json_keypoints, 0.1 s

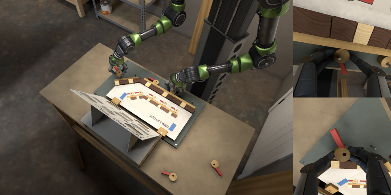R 503 -240 85, 0 0 -100, -95 30 0, 31, tips 0 -25 145, 12 22 145, -12 23 145. L 279 50 39, 3 -6 -100, 44 -90 6, 38, tips 0 28 145, 12 -28 146, -12 -27 146. Base. Camera 812 547 1094, -29 -44 -85, -83 56 -1
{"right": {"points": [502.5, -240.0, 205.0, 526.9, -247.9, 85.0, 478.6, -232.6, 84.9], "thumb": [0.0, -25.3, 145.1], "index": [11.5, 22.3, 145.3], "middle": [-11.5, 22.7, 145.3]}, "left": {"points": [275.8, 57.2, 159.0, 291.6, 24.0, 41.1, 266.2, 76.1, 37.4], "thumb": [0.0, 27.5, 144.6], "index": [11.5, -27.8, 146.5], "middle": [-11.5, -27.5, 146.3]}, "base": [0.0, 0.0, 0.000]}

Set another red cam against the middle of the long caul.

{"right": {"points": [502.2, -239.8, 205.2, 519.6, -245.6, 85.3, 485.3, -234.8, 85.1], "thumb": [0.0, -2.2, 137.1], "index": [11.5, 4.2, 139.2], "middle": [-11.5, 2.7, 137.5]}, "left": {"points": [247.7, 86.5, 162.2, 280.0, 22.1, 59.7, 249.8, 83.0, 37.1], "thumb": [0.0, 35.5, 145.5], "index": [11.5, -33.8, 146.5], "middle": [-11.5, -33.6, 146.3]}, "base": [0.0, 0.1, 0.000]}
